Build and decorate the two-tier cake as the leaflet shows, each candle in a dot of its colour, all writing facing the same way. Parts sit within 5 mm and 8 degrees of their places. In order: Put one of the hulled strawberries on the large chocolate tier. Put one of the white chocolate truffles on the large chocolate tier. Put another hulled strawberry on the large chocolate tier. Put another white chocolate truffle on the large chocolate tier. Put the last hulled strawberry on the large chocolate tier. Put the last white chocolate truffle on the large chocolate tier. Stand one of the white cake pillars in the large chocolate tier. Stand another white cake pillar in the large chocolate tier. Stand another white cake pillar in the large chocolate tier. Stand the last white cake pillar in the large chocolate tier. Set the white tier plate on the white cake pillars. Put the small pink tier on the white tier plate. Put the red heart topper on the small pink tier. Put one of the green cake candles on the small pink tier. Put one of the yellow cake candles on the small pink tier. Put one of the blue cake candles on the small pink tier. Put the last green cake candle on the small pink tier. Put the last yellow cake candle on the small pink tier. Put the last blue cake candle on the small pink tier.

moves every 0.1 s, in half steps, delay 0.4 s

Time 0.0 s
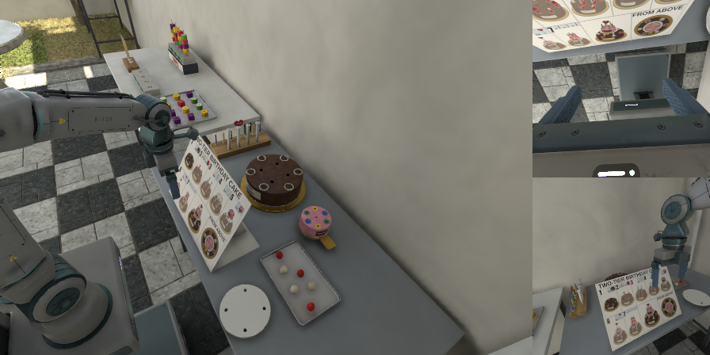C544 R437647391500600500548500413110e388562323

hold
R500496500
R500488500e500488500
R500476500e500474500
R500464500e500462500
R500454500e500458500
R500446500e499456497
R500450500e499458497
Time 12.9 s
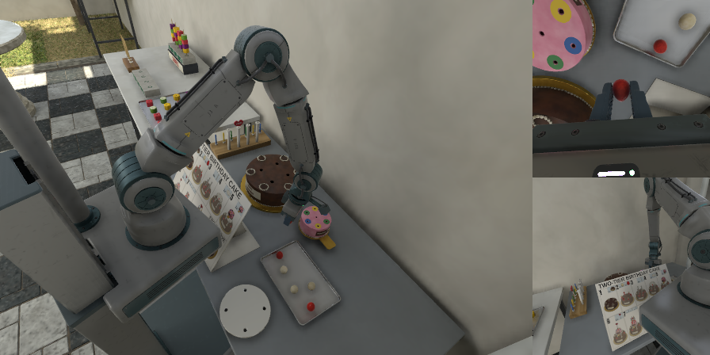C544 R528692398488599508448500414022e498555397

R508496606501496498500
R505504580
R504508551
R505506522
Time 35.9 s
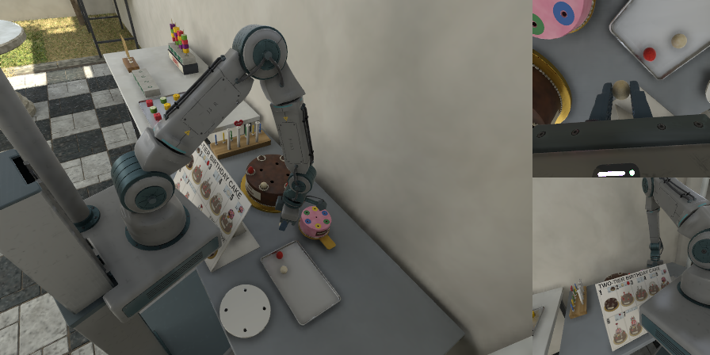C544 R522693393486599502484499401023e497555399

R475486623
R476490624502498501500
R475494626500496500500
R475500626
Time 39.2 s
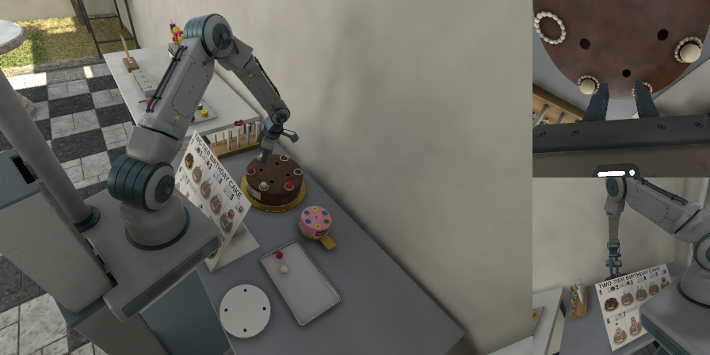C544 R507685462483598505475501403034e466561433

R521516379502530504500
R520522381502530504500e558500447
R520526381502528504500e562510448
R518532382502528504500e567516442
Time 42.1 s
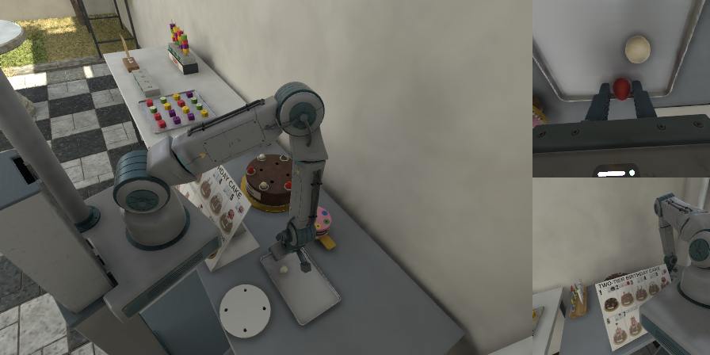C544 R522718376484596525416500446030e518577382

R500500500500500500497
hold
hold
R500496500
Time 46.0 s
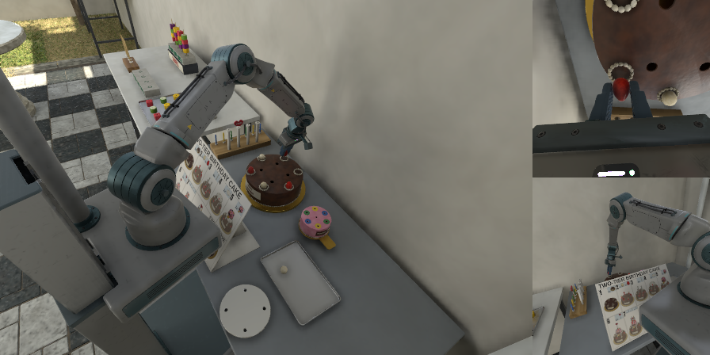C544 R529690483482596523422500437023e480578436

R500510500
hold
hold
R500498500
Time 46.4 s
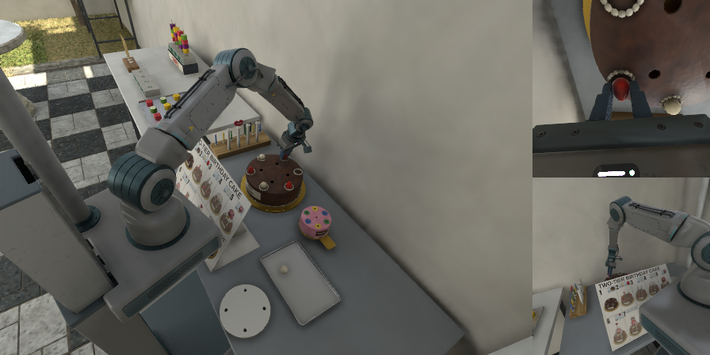C544 R529695483481596523422500437023e481580437

R500482500
R500462494
R498450462
R496450424500498500500
R497460392
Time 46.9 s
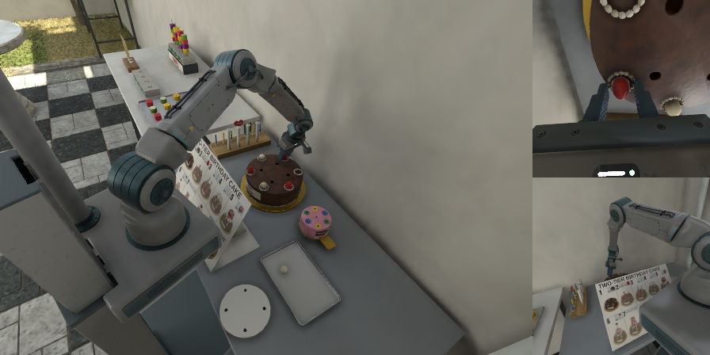C544 R529696483482596523422500437034e482581437

R495474378499496502500e506440453
R494484374e510450454
R496492374499496502503e516458450
R496500371
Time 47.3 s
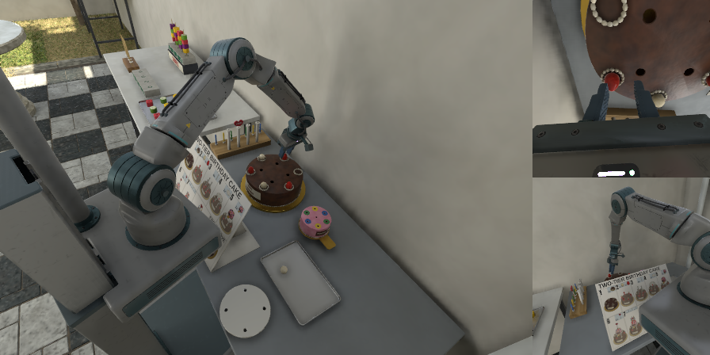C544 R529687475482596523422500437034e480571432

R496506371500496500500
R495510373
R495514373499496502500
R495520376
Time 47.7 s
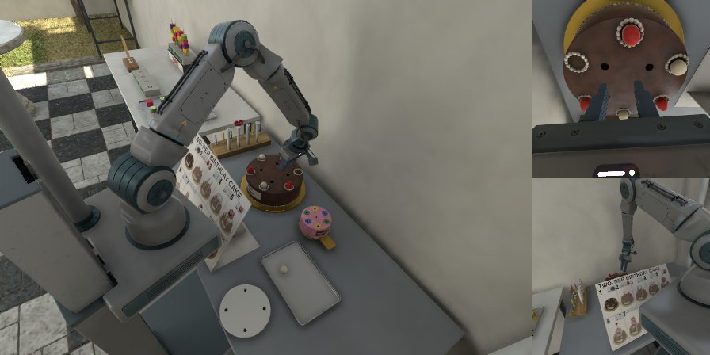C544 R528682452481596523424500436034e483559421

R497526377497496500500
R497530377
R497534377500498500500
R495538378500498500500e553526443
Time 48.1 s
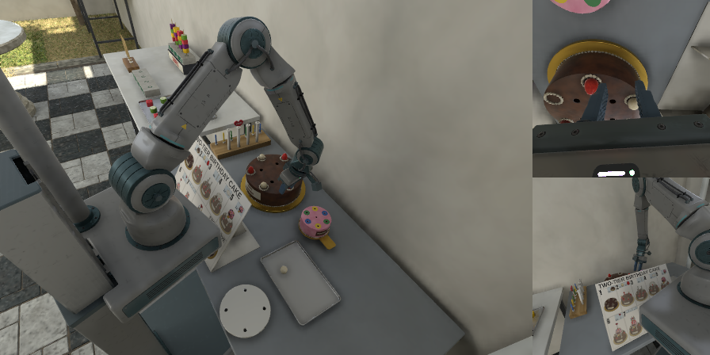C544 R527684420480595523425500433037e489554409

R496542381499496502500
R496548390
R497550398500498500500
R498544425500498500500
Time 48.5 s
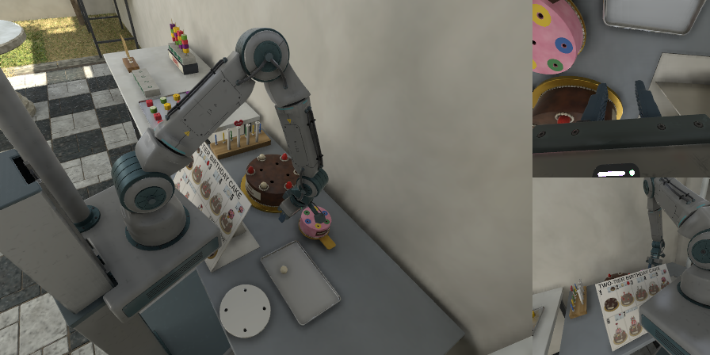C544 R526690397480596522427500432037e500556396

R499532455
R498516480
hold
R500500500
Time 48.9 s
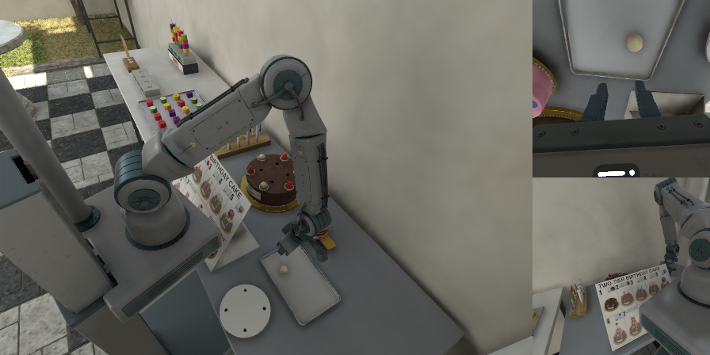C544 R525701369479595522428500430037e511564382

hold
hold
hold
hold
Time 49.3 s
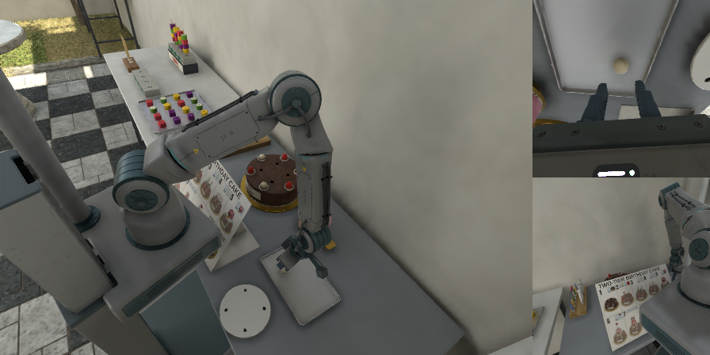C544 R524705362479595521429500430037e515568378

R499500502
hold
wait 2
R500520500
R498538499
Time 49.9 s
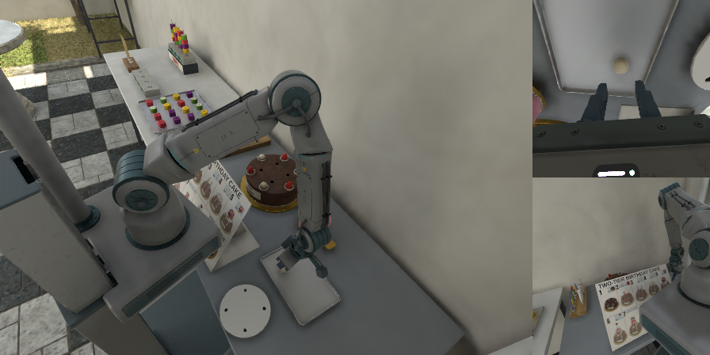C544 R524706363479595521429500430037e515568378

R500548497
R500548497
R500538500
R500524500498500499497
R500512500498500499496
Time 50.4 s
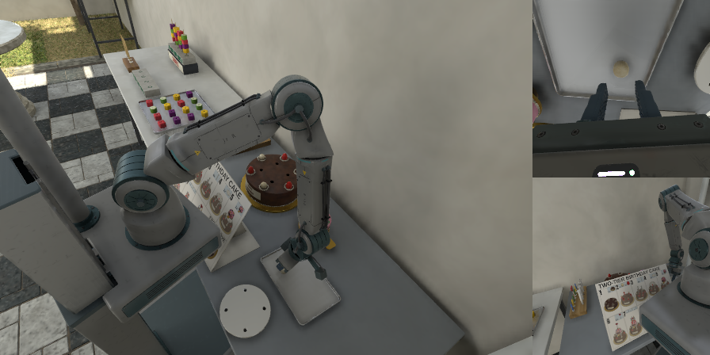C544 R524710363479595521429500430037e517571377

hold
R500500500500500500497
hold
R500498500500500500497
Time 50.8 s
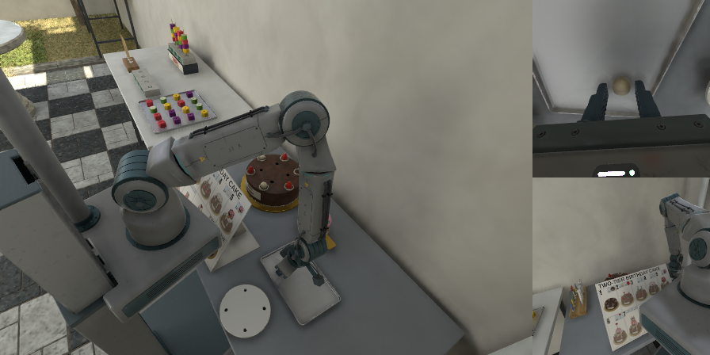C544 R524717362479595521429500430036e520578375

hold
R500500500500500500497
hold
R500500500500500500497
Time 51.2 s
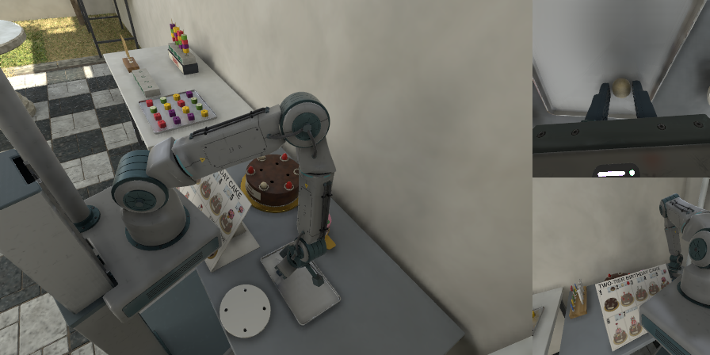C544 R524718362479596521429500430030e521578375

hold
hold
R500496500
R502480504
R501462514
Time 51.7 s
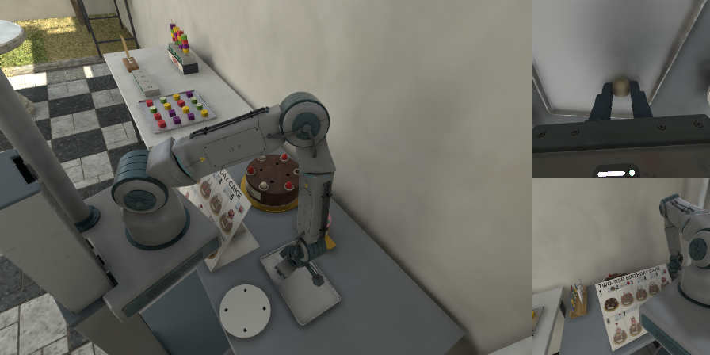C544 R524718362479596521429500430022e521578375

R507450545
R514444580500502500500
R519446602500504500500
R518450609e453466578
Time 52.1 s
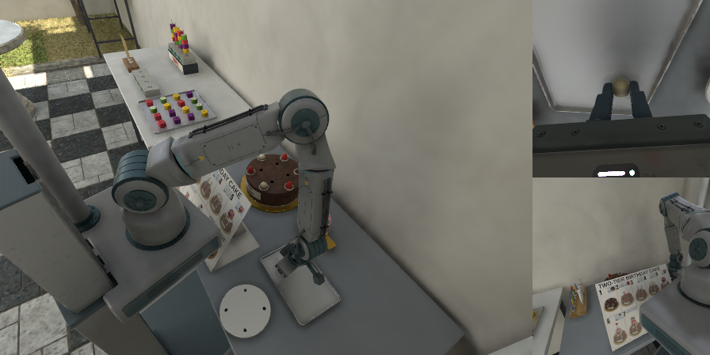C544 R524717363479596521429500430022e520577375

R519454610500504500500e451472574
R520456613e452476567
R520458613501504498500e454482561
R521462615
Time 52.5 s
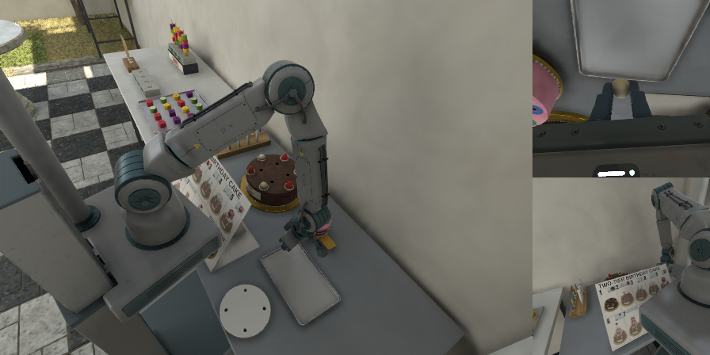C544 R528704381480596521427500431022e512567387

R521464615502504501500
R521466615
R521468615500504500500
R521472617
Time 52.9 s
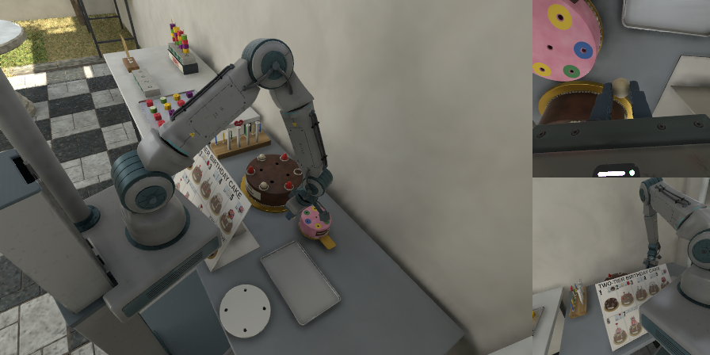C544 R532694405481596521426500433022e501562402

R522476620501504498500
R521484617501504498500
R521500612501504498500
R519516602
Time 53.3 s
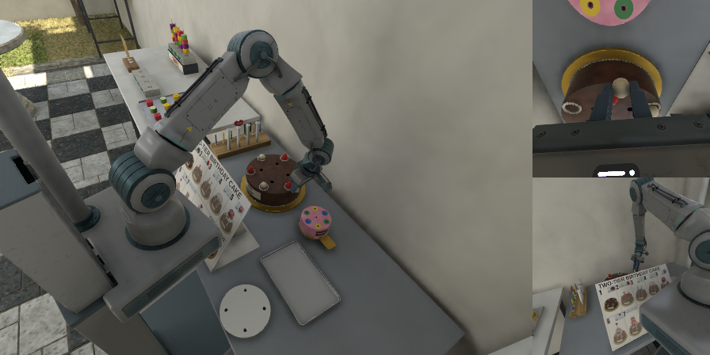C544 R537687431480596522424499435022e493561414

R513528568502502501500
R507532532
R504522508
hold
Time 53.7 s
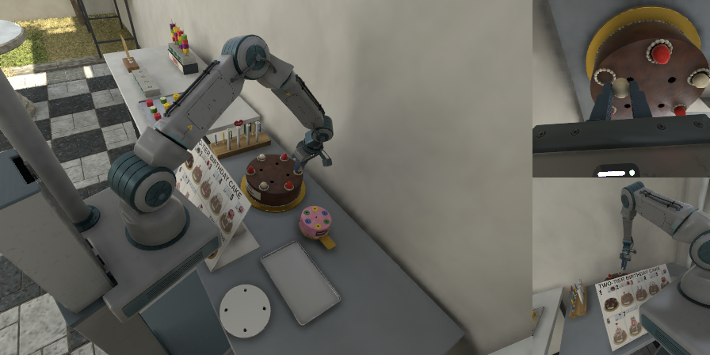C544 R541685456481596522423500437022e489568423

R500500500501500498500
hold
R501502498
R500516497
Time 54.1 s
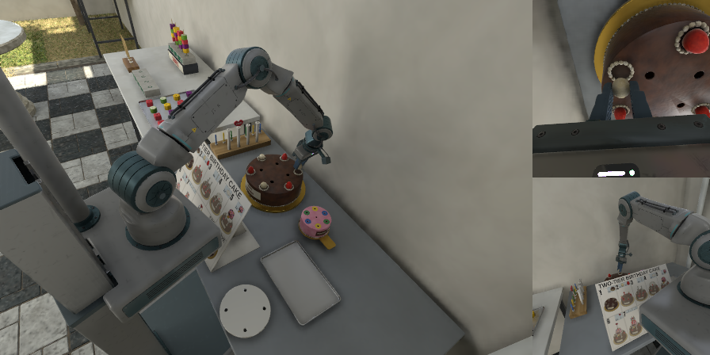C544 R542690463481595523422499437022e490576428

R501528496e504520508
R501528496
R500520500498500499512
R500510500
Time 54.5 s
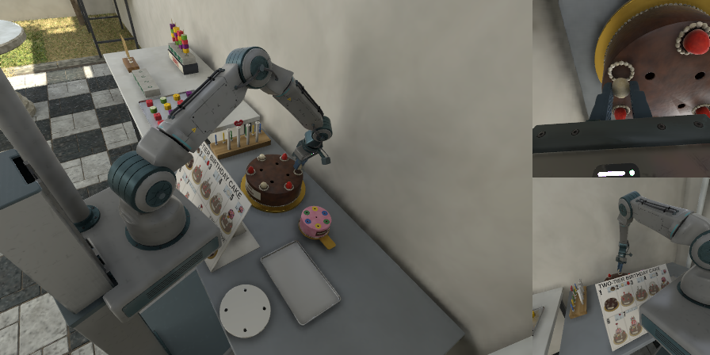C544 R543691463481595523422500437022e490576427

hold
hold
R500500500
R496482502
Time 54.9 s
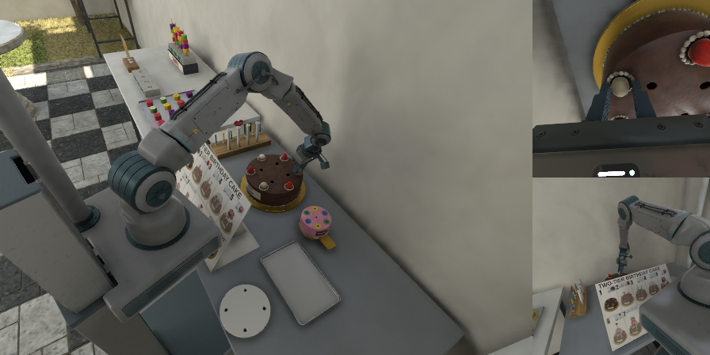C544 R543696462482596523422500437034e491579429

R487460510500496500500
R459450533498476496500
R428456560495454493500
R409466577492440491500
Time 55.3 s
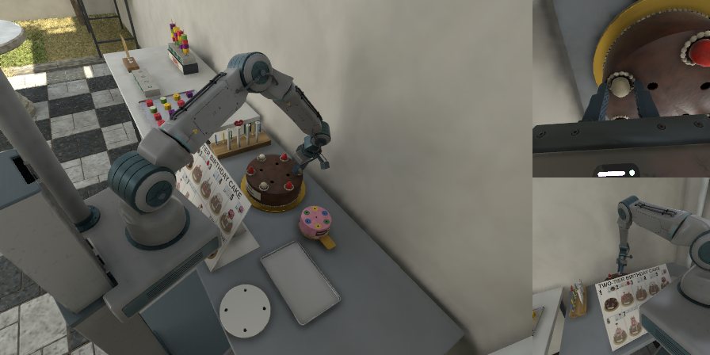C544 R543696462482596522422500437034e491579429

R403472581491436489500
R403476583493436489500
R403480583496436489500
R405484585498436487500
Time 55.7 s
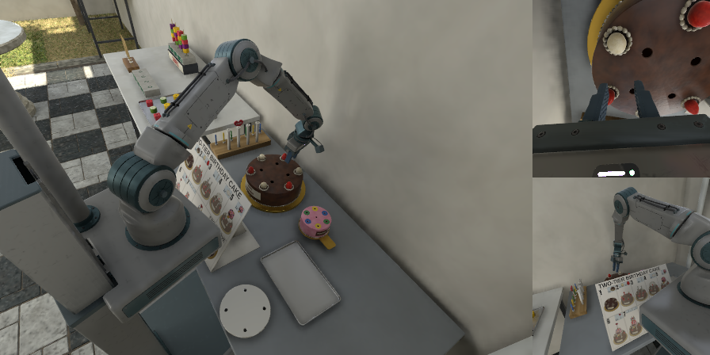C544 R534687469481597518434501425034e483573431

R404486586498436487500e425512533
R402488588500436487500
R404488589503436487500
R408490584505438488500
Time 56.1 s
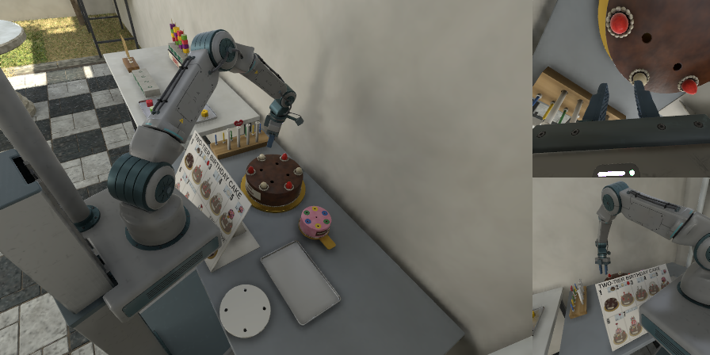C544 R511681489485599503483500401034e467571439

R414496580503440490500
R436504561504456493500
R459508539504476495500
R483506517501490498500
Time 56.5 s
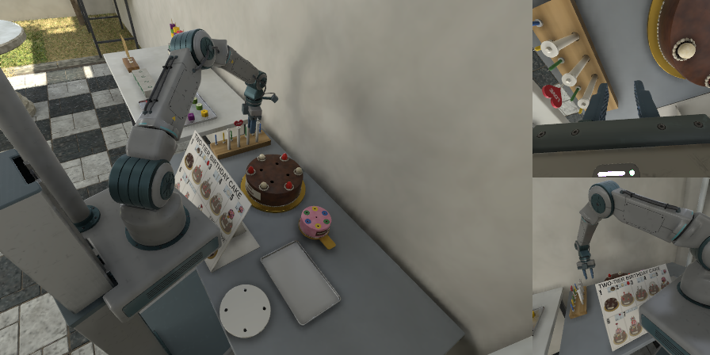C544 R490678509495600499531500405034e452574446

R496500505
hold
hold
hold
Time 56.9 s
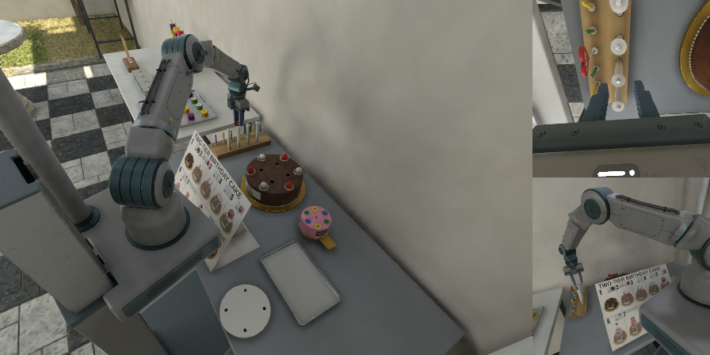C544 R477679520500600500557500418034e444578449

R500516500
R502530501
R502538501
R502534501
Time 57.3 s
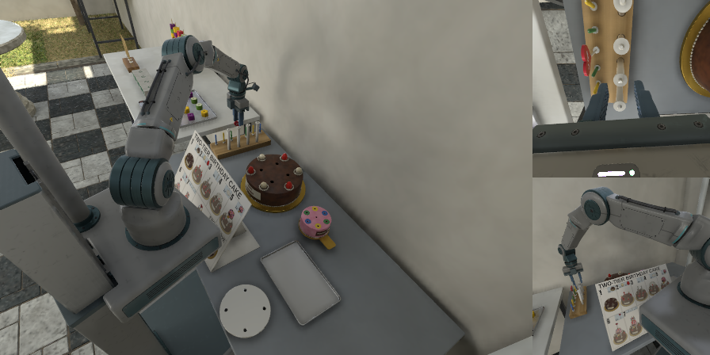C544 R477679520500600500557500418034e444579449

R500528500
R500518500503500500496
R500508500
R501502498500500500496
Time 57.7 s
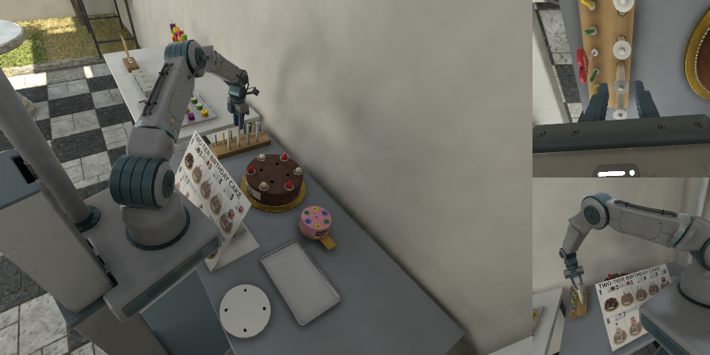C544 R477686521500600499557499418034e445582451

R501500498500500500496
R500500500500500500496
R500500500500500500496
R500500500500500500496
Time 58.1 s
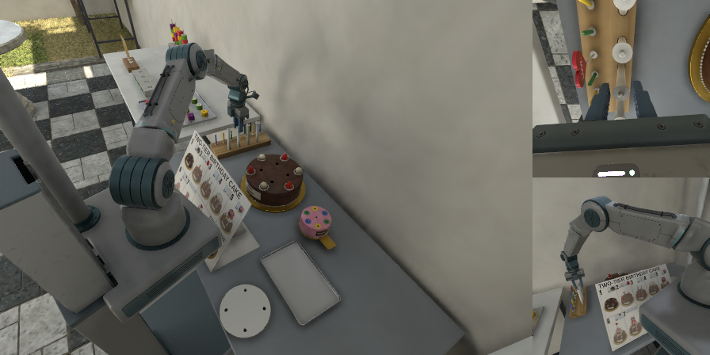C544 R477689521500600501557500418029e445584451

R500500500500500500496
hold
R500500500500500500496
R500496500
